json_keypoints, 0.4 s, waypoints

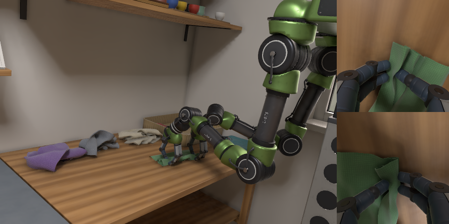R 467 29 16, 0 0 -100, -99 11 0, 12, tips 0 -14 144, 12 15 146, -12 14 145. L 498 183 15, 0 0 -100, 99 13 0, 7, tips 0 12 143, 12 -12 145, -12 -13 145. Base. Camera -283 1156 533, 63 -74 -23, -74 -66 13
{"right": {"points": [467.1, 29.5, 135.6, 483.0, 27.4, 15.6, 451.4, 30.9, 15.5], "thumb": [0.0, -14.2, 143.6], "index": [11.5, 15.1, 145.6], "middle": [-11.5, 14.3, 145.5]}, "left": {"points": [497.4, 183.5, 135.3, 511.3, 185.0, 15.4, 484.4, 181.3, 15.3], "thumb": [0.0, 11.6, 143.3], "index": [11.5, -12.3, 145.2], "middle": [-11.5, -13.0, 145.3]}, "base": [0.0, 0.0, 0.000]}

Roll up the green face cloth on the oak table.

{"right": {"points": [469.6, 28.5, 132.1, 479.5, 26.8, 12.1, 459.6, 29.0, 12.1], "thumb": [0.0, -6.9, 141.7], "index": [11.5, 8.2, 143.4], "middle": [-11.5, 7.9, 143.6]}, "left": {"points": [500.4, 184.1, 132.7, 510.4, 185.1, 12.7, 490.5, 182.4, 12.7], "thumb": [0.0, 5.5, 141.4], "index": [11.5, -6.7, 143.4], "middle": [-11.5, -7.4, 143.5]}, "base": [0.0, -0.1, 0.000]}
